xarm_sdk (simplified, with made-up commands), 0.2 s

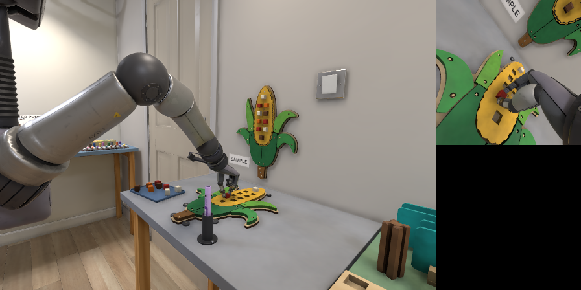R 588 -160 29, 0 -1 -100, 100 -1 0, 5, tips 13 27 104, 13 51 105, 6 38 53, -8 36 47. Base. Camera 99 -676 286, 65 75 -13, 76 -65 2
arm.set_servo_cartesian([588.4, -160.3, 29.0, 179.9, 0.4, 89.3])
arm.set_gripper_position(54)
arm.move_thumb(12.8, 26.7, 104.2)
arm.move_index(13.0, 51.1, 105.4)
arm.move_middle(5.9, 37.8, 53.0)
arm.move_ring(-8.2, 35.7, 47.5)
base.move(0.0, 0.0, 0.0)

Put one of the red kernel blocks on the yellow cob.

arm.set_servo_cartesian([588.4, -160.3, 29.3, 179.9, 0.4, 89.3])
arm.set_gripper_position(0)
arm.move_thumb(13.7, 35.7, 102.2)
arm.move_index(14.9, 42.1, 102.4)
arm.move_middle(5.8, 37.8, 52.9)
arm.move_ring(-8.2, 34.9, 48.1)
